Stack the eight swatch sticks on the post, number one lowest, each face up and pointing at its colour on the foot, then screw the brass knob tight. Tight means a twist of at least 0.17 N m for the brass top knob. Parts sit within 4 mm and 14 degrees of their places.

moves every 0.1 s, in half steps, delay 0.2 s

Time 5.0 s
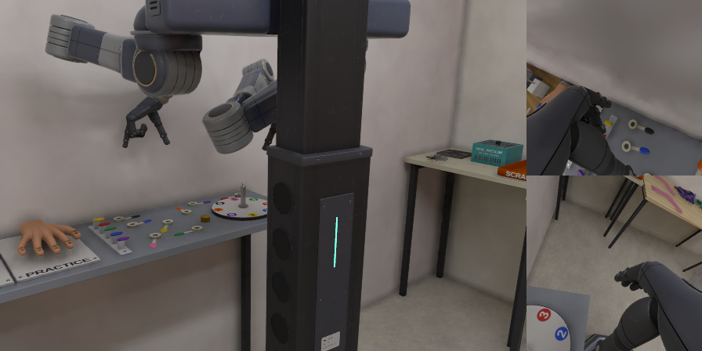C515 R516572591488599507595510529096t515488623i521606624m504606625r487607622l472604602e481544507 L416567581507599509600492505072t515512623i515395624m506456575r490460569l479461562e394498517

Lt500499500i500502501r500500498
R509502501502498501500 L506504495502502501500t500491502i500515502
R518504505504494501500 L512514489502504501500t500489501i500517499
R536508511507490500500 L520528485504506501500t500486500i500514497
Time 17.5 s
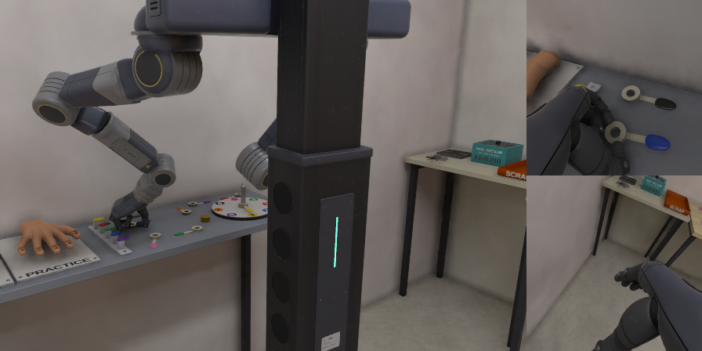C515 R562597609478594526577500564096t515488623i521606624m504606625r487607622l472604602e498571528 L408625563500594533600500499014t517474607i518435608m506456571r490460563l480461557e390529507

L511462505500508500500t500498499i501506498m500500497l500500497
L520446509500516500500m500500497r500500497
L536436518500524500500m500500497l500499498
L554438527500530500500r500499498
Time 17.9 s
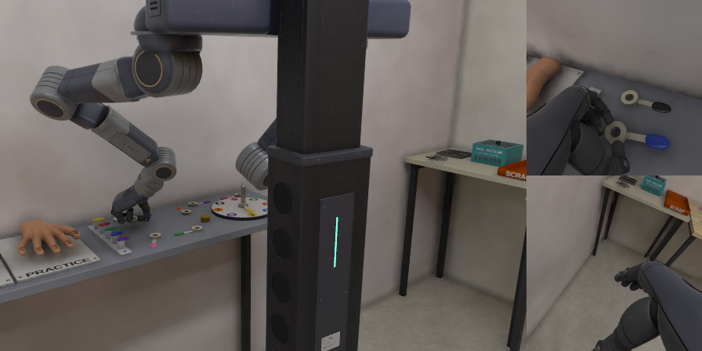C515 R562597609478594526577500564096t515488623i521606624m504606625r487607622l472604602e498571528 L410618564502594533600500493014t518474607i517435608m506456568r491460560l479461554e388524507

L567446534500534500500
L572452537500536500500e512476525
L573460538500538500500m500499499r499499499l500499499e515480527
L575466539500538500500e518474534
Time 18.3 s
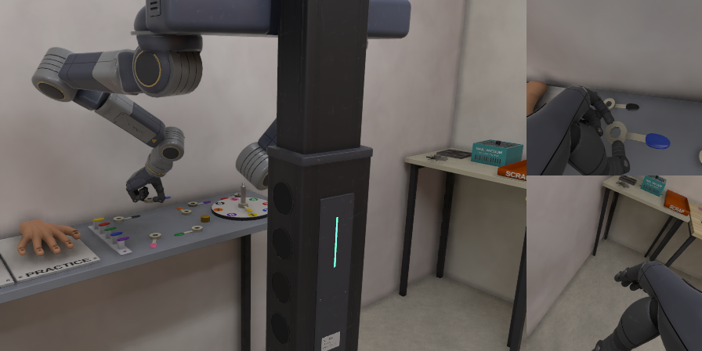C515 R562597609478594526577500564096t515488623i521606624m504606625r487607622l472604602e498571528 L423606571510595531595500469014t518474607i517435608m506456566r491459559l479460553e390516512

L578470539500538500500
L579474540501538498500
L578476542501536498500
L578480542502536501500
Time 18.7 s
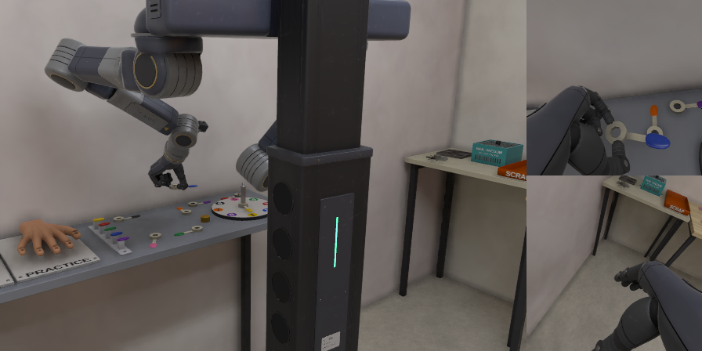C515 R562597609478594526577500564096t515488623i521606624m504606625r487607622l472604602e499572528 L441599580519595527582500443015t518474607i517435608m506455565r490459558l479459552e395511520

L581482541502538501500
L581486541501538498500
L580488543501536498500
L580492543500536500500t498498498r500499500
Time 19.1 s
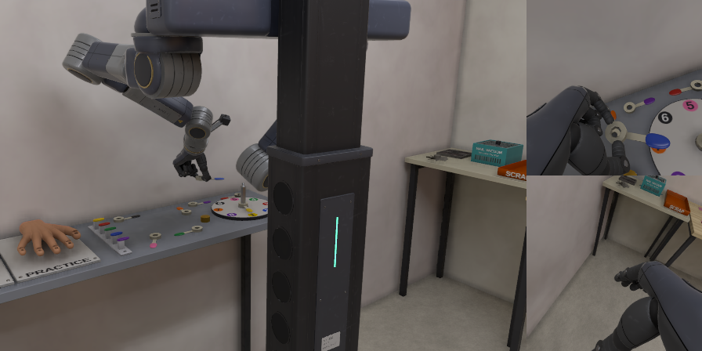C515 R562597609478594526577500564096t515488623i521606624m504606625r487607622l472604602e499572528 L458596589525595521563500423015t518474607i517435608m506455565r490459558l479459552e402508528

L581498541500538500500t498497498i501507497r500499499
L579504540501538498500t499496498m500500499l500499499
L570516536501536498500i502508497m500500498r500499498
L556526529500532500500t500495497i502509496
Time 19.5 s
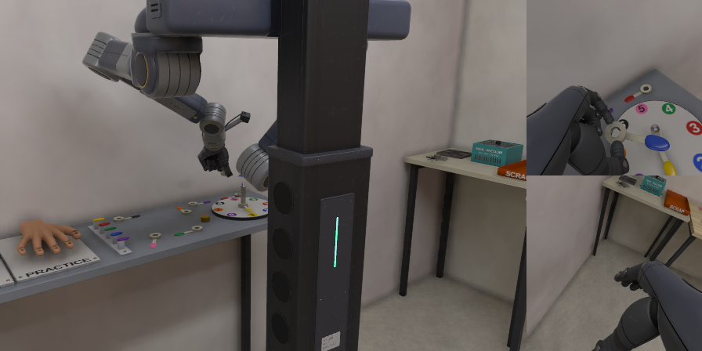C515 R562597609478594526577500564096t515488623i521606624m504606625r487607622l472604602e499572528 L476596598530594513539500408014t516474607i517434608m506455565r490458557l479459552e411508536

L535528517500526500500t500494497i502510496
L514524507501518498500
L502512501503510499500
Lt500496498i501508497
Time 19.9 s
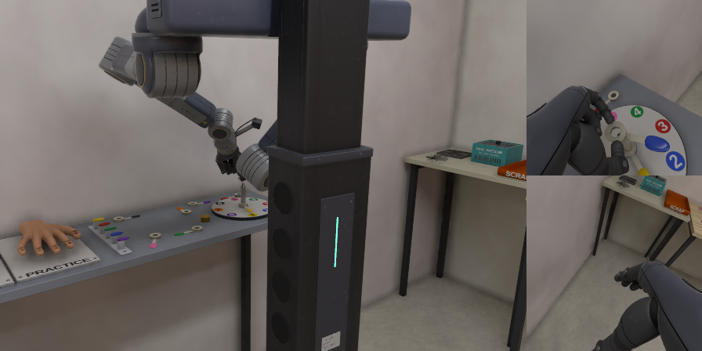C515 R562597609478594526577500564096t515488623i521606624m504606625r487607622l472604602e499572528 L485601602532594506520500402014t516474607i518434609m506455563r490457556l478458551e416511539

L499500497500500500500t500498499i500506498
L499500497m500500501r500500501
Li501506497l500501501
L499500497500498500500m500500502
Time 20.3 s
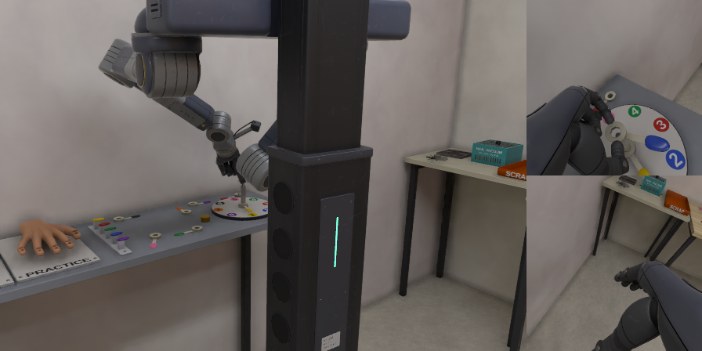C515 R562597609478594526577500564096t515488623i521606624m504606625r487607622l472604602e499572528 L485602602532594506518500402014t517474607i517434609m506455563r490457556l478458551e416511539

L499508497500494500500
L501518498500490500500
L501522498500492500500
L501522498
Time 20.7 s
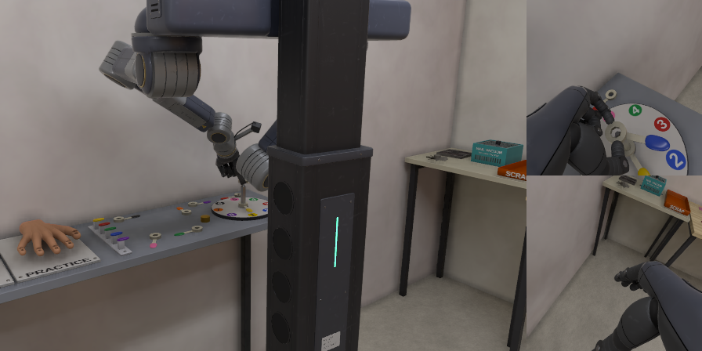C515 R562597609478594526577500564096t515488623i521606624m504606625r487607622l472604602e499572528 L485605602532594507523500403014t517474607i518434608m506455565r490457557l478459552e417514540

L498520499
L499522497
L499522497
L501524498
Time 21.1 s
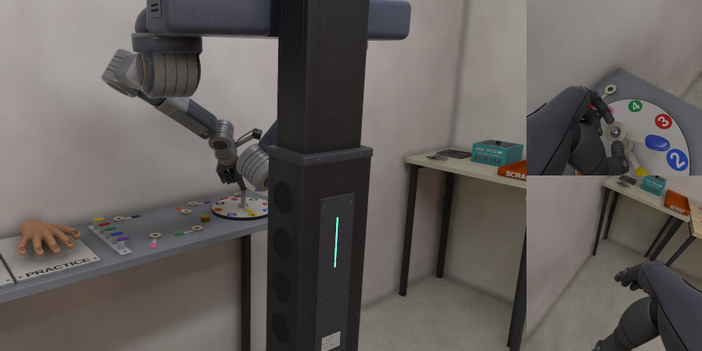C515 R562597609478594526577500564096t515488623i521606624m504606625r487607622l472604602e499572528 L485609602532594508524500403014t517474607i518434608m506455565r490457557l478459552e417518540

L501532498
L499538497
L499534497e510526500
L499524497e509514501
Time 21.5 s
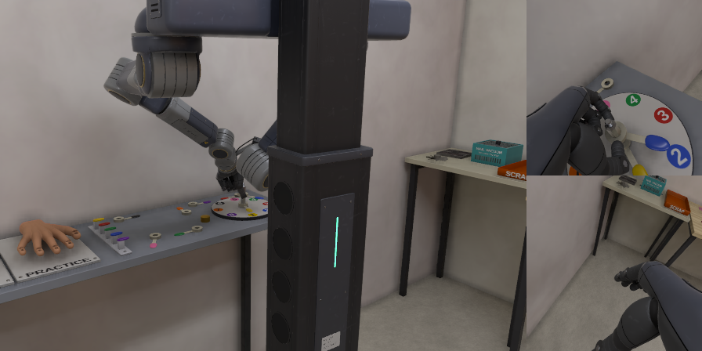C515 R562597609478594526577500564096t515488623i521606624m504606625r487607622l472604602e499572528 L485616602532594507523500403014t517474607i518434608m506455565r490457557l478459552e419524540

L499512497t500498498
L499504497
hold
Lm500500499
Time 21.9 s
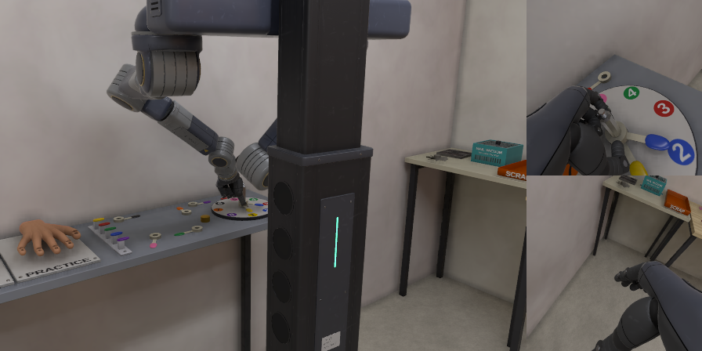C515 R562597609478594526577500564096t515488623i521606624m504606625r487607622l472604602e498571528 L485620602532594508523500403014t517474607i518434608m506455565r490457557l478459552e420526540

hold
Ri499500500m500493500r500499500
Ri497500500m500467494r500480501l501492504
Ri495500500m501444473r501448487l503463506
Ri495500500m502448456r502437457l507439486
Rm502471460r502457447l506445457
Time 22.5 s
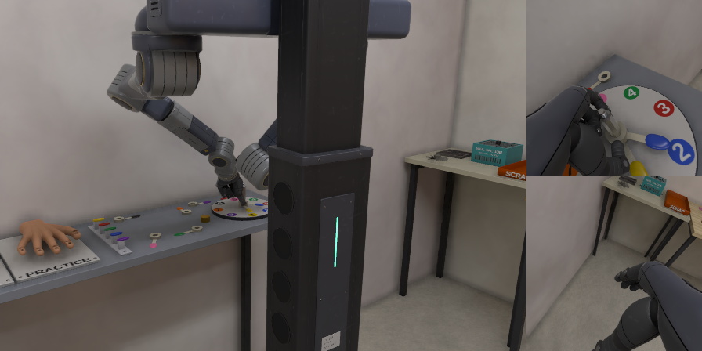C515 R562597609478594526577500564093t515488623i519606624m504585623r487595623l472600605e498571528 L485620602532594508524500403014t517474607i518434608m506455564r490457557l478459552e420526540

Rm501491477r502485460l505472453
Rm501497492r501498486l501496471
Rm500500494r500500498l500501491
Rm500500496r500500498l500501497
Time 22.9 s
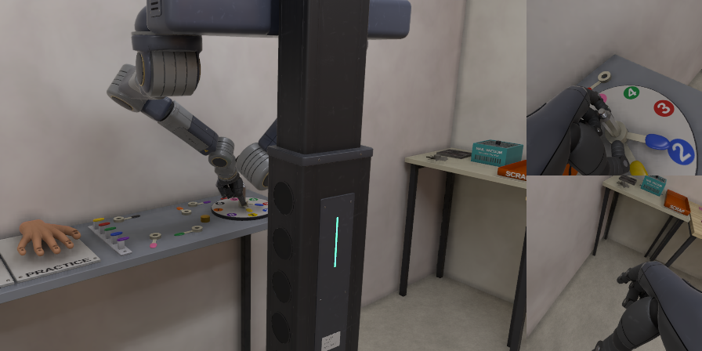C515 R562597609478594526577500564072t515488623i515605624m506544579r490540570l479538565e498571528 L485620602532594508523500403014t517474607i518434608m506455564r490457557l478459552e420526540

Rr500500498l500500498 Lt499498499m500500501
Rr500500498
Rr500500498
hold
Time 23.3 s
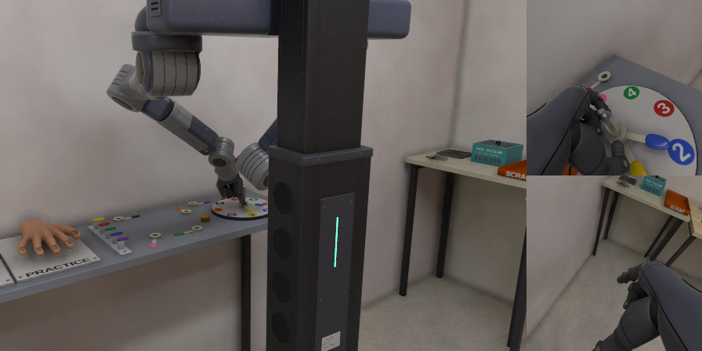C515 R562597609478594526577500564072t515488623i515605624m506543574r490540568l479539560e498571528 L485620602532594508524500403014t517474607i518434608m506455565r490457557l478459552e420526540

hold
Le491516492
L501500498e481542478
Le476564464
Le480570459
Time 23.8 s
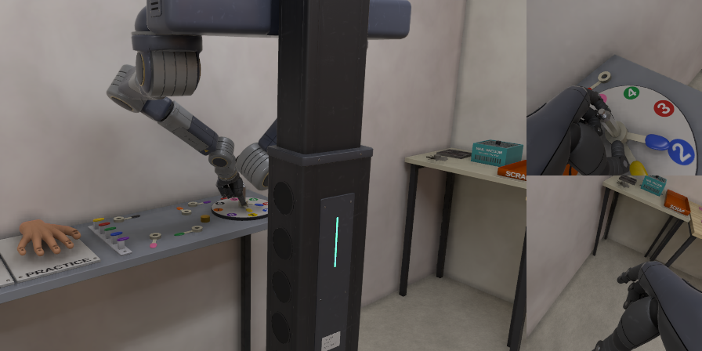C515 R562597609478594526577500564072t515488623i515605624m506543574r490540566l479539559e498571528 L485620602532595507523500403014t517474607i518434608m506455565r490457557l478459552e418530538

Li501507497e486572457
Lt500497498i501508497m500500499e493570457
Lt500496498m500500498r500500499l501499499e501568457
Rt500502501i500494502 Ll500499499e508566457
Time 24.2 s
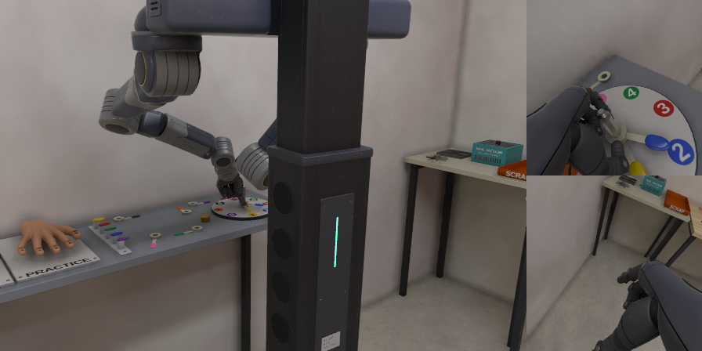C515 R562597609478594526577500564072t515488623i515605624m506543574r490540566l479539559e498571528 L485620602532594507523500403014t517474607i518434608m506455565r490457557l478459552e414545529

R498490499t500510501i500484500 Lt500498499i501503499m500500501e509544470
R493480500t500512501i500484498 Lt500501500i500499500r500500501l500501501
R479472505t500513501i500488495 Lt500502500i500498500r500500501l500501501
R463472511502498501500i500489484 Lt499504501i499497500
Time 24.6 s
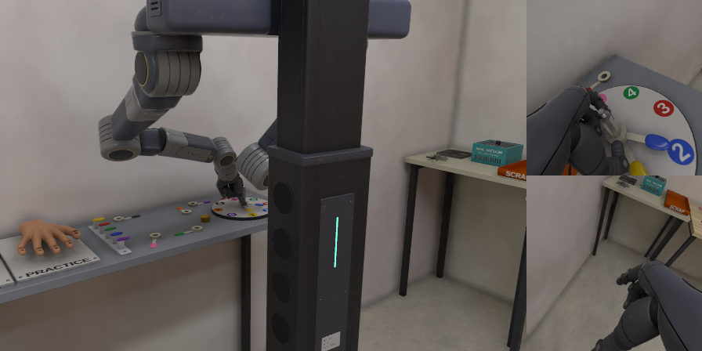C515 R562596609478594526577500564062t515492624i515594626m506543574r490540566l479539559e498571528 L485620602532594507523500403014t517474607i518434608m506455564r490457556l478458551e416554522

R451478515i501489485 L499492497t499505500i499496500
R443486516t500501497i501491488 L499482497t499507499i499492499m500501503r500501502l501501502
R440492520501498503500t500505493i501497496e474478485 L500460500500498500500t500504499i499494499m500501505r500502504l501501504
R440496520t500510486i500498499 L498440499m500501507r500503504l501501503
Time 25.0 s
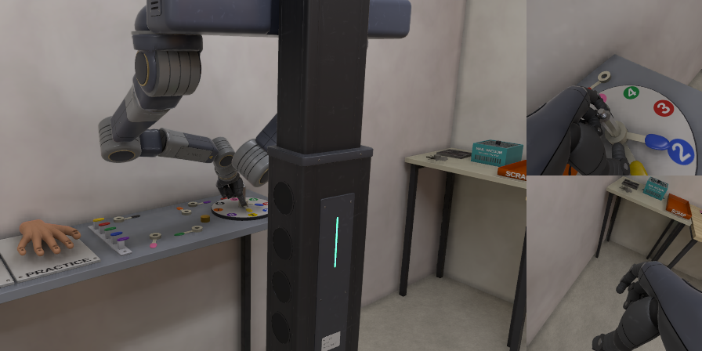C515 R552591612478594527576500564042t515503625i516577608m506543574r490540566l479539559e493566527 L485618602532594508523500403023t516480607i517429608m506456566r490458558l478459553e415554522

R441500518t500511483i500499500 L485424487500496500500m500500506r500502504
R439504518502498501500t501510488i500500501 L465416473500494500500t500499500r500501503l500500502
R439506518t500503503i501494499m500500499r500500499l500500499 L442426460500492500500
R439506518t500497503i500499500m500501500l501500500 L424444448500492500500m500500501r500500502e437486437
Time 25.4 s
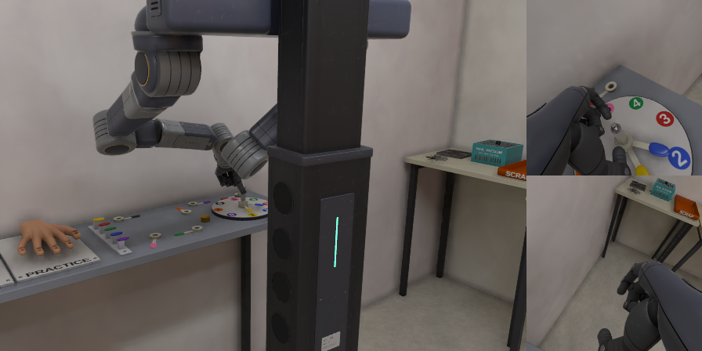C515 R540591617476593527576500565030t516515610i516575607m506543574r490540566l479539559e488561523 L482605601532594508526500403026t516482606i516425608m506457573r490461562l479460556e409548522

R441508518502498501500t500502497i500498499m500501500l501500500 L414460441500494500500l500500502
R441508518t501511492i501494498m500500498r500501498l500500499 L411468439500494500500r500499502
R443512519502498501500t501518491i502488495m500500497r500500497l500500497 L411474439498494499500
R443512519t500499499i499503501m500499501r500500501l500500501 L411478439498494499500l501500501
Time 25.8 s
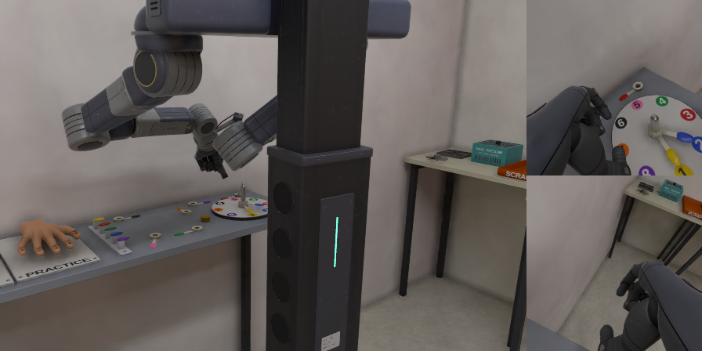C515 R525593622475593527575500566023t516520607i517572607m506544574r490540565l479539559e484556520 L463593588531594511532501405025t516481606i516425608m506457574r490461565l478460558e395544506

R443514519502498501500m500500502 L409482438500492500500
R443514519r500500502l500500502 L409484438500492500500e468474391
R444516517 L409486438500494500500e477468389
R446520519502498501500i500501500 L409486438500494500500e484458392
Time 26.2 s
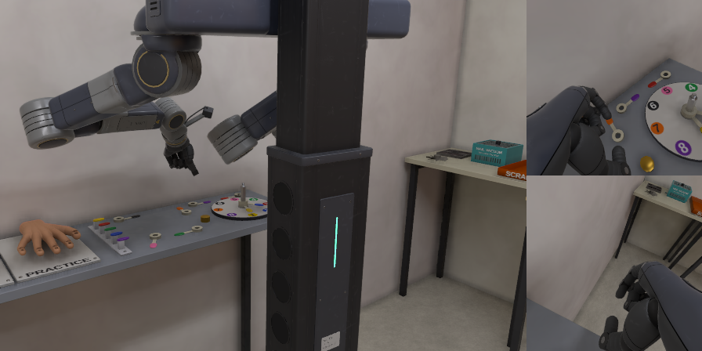C515 R514595626475593528574500567022t516521606i517573607m506543574r490540566l479539559e482552519 L445589577531594513537501407025t516481606i516425608m506457574r490460566l479460559e386539483

R446522519 L409490438498492499500e492452395
R448522520 L411492439498492499500e500448401
R449524518502498501500 L411494439500492500500e509446409
R449526518 L409496438499494502500e513438417
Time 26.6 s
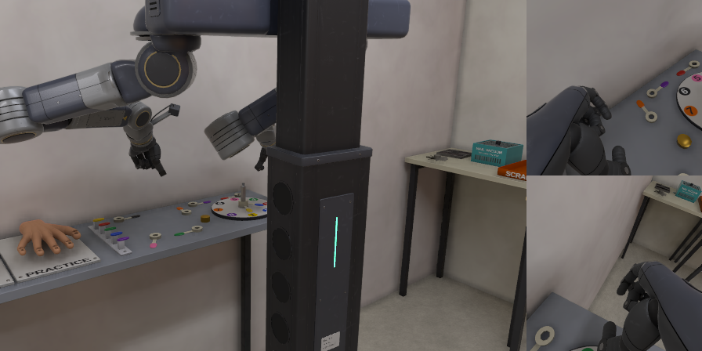C515 R500600631474592528573500568026t516519606i516575608m506544574r490540566l479539559e480550520 L422586562531594515543500410025t516481606i516425608m506457574r490460566l479460559e384529459

R450530516501498503500 L408500439499494502500
R453534516 L408504439500492500500
R458540515 L411510439500492500500
R461544514502498501500 L413516440500492500500e522462457
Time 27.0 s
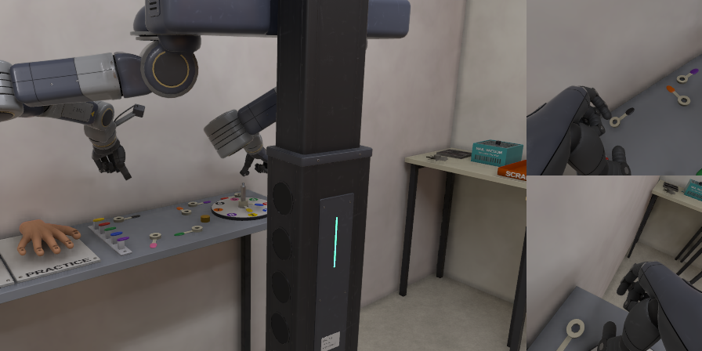C515 R488607635473592528572500569026t516519606i516575608m506544574r490540566l479539559e480551523 L402587548530594516548500412025t516481606i516425608m506457574r490460566l479460559e387515442

R468548512 L426526449500494500500
R478550507 L444534461500494500500
R489544505 L470536477500494500500
R496532502501498503500 L488528489
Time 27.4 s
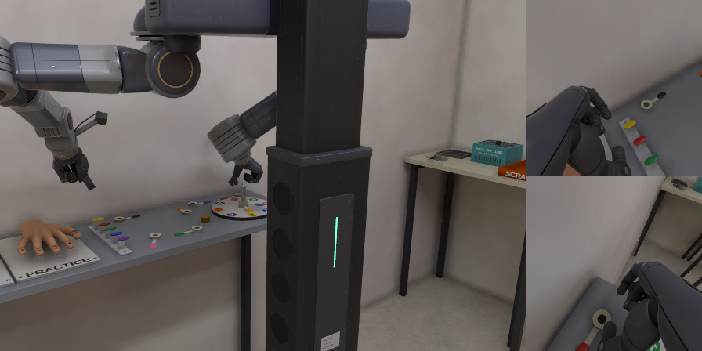C515 R480618637472592529572500570026t516519606i516575608m506544574r490540566l479539559e483556527 L385592538529594518552500415025t516481606i516425608m506457574r490460566l479460559e392512435

R500518500 L499516497
hold
R503498499500500500500
L503498499
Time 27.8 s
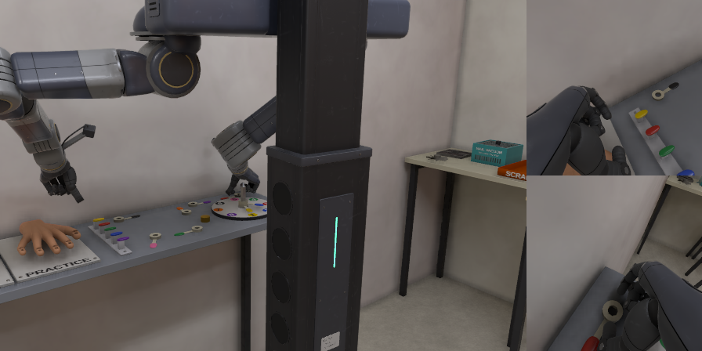C515 R480623638471591529571500570026t516519606i516575608m506544574r490540566l479539559e485558528 L383597536529594519554500416025t516481606i516425608m506457574r490460566l479460559e392515434

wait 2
R501500498
hold
L504498501
hold
